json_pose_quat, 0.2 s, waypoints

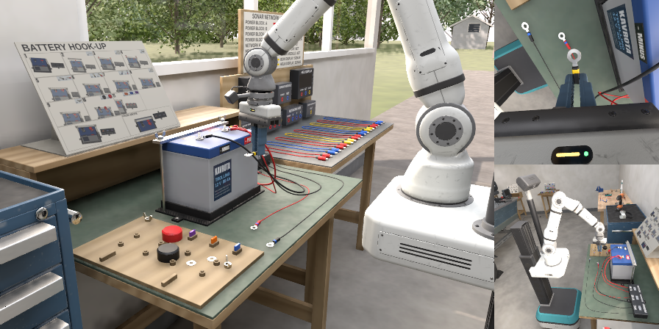R 481 86 200, 0 1 -100, 95 -30 0, 8. Base. Camera -48 1008 487, 50 -82 -30, -85 -52 1
{"arm": {"position": [0.481, 0.086, 0.200], "rotation": [0.002, -0.808, -0.590, -0.004], "gripper": 0.008}, "base": [0.000, 0.000, 0.000]}

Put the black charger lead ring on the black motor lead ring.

{"arm": {"position": [0.529, 0.083, 0.249], "rotation": [0.002, -0.843, -0.537, -0.005], "gripper": 0.000}}
